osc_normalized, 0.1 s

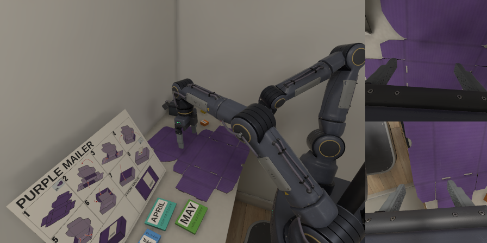R 346 -110 81, 24 0 -97, 97 0 24, 80. L 574 15 92, -10 0 -99, 0 -100 0, 110. Base. Camera 261 641 628, 40 -74 -54, -88 -48 0

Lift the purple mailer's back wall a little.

[-0.003, -0.004, -0.001, 0.000, 0.000, 0.000, -0.45, 0.001, 0.000, -0.019, 0.000, 0.000, 0.000, -1.00, 0.000, 0.000, 0.000]
